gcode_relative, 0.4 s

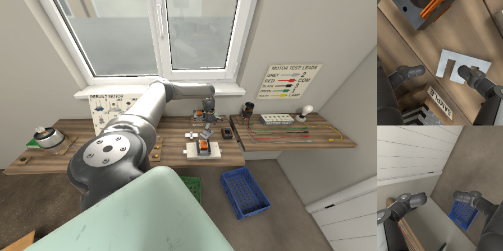R 514 -452 151, 58 -29 -76, -79 0 -61, 38, tips 0 -29 129, 23 103 129, 0 27 131, -23 103 129. L 645 469 52, 22 -10 -97, -96 -22 -19, 48, tips 0 36 135, 23 -98 133, 0 -29 131, -23 -102 129. Base. Head 52 43. Camera 106 65 689, 45 57 -69, 78 -62 0

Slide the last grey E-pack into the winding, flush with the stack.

T1 G91 G1 X0.0 Y0.0 Z0.0 A0.0 B0.0 C0.0 S38.0
T2 G91 G1 X-21.9 Y2.7 Z-8.1 A3.8 B6.7 C-4.5 S31.7
T2 M100 (thumb) 0.0 -1.8 2.1
T2 M100 (index) 0.0 1.0 1.7
T2 M100 (middle) 0.0 5.6 -1.8
T2 M100 (ring) 0.0 0.2 1.1
